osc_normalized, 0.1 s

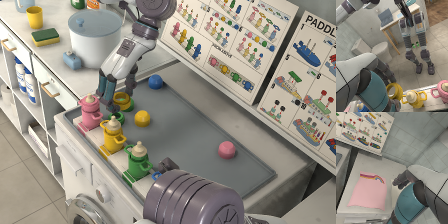R 769 -378 304, 1 0 -100, 100 0 1, 119, tips 21 -14 152, 30 130 154, 6 130 154. L 673 173 217, 3 1 -100, 77 64 3, 41, tips 22 -26 153, 34 -87 154, 9 -88 154. Camera 531 -653 912, 23 71 -66, 96 -26 6

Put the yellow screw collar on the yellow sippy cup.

[0.000, 0.001, 0.000, 0.000, 0.000, 0.000, -1.00, 0.000, 0.000, 0.000, 0.000, 0.000, 0.000, 0.000, 0.000, 0.000, -0.024, 0.022, -0.059, -0.003, -0.001, 0.281, 0.55, 0.000, 0.000, 0.000, 0.000, 0.000, 0.000, 0.000, 0.000, 0.000]
